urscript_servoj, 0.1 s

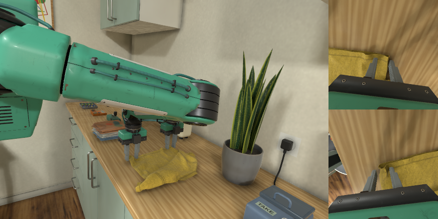R joints 78 11 -107 100 -105 74 1, 462 47 24, 0 0 -100, 100 3 0, 33. L joints 71 17 -88 68 74 -80 -36, 682 70 22, 0 0 -100, 100 4 0, 30. Torso joints 729. Camera 135 -647 436, 55 80 -25, 83 -55 8
servoj([1.3639, 0.1951, -1.8604, 1.7489, -1.8403, 1.2871, 0.0173]) # right
rq_move(178) # right
servoj([1.2393, 0.2906, -1.5343, 1.1821, 1.2921, -1.3907, -0.6244]) # left
rq_move(185) # left
set_torso([0.729])

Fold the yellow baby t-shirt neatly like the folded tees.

servoj([1.3619, 0.1942, -1.8620, 1.7472, -1.8432, 1.2854, 0.0176]) # right
servoj([1.2379, 0.2878, -1.5346, 1.1783, 1.2913, -1.3890, -0.6250]) # left
